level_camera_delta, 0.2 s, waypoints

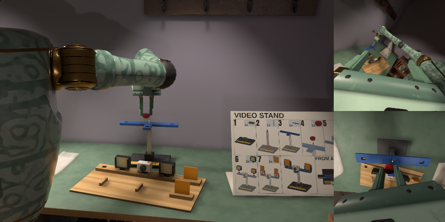R -82 403 1418, -2 100 -1, 98 2 17, 26. L -606 140 1210, 97 10 20, 23 -39 -89, 110. Camera 626, 0 27 96, 100 -1 0

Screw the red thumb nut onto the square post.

R512501509501488500474 L500500500
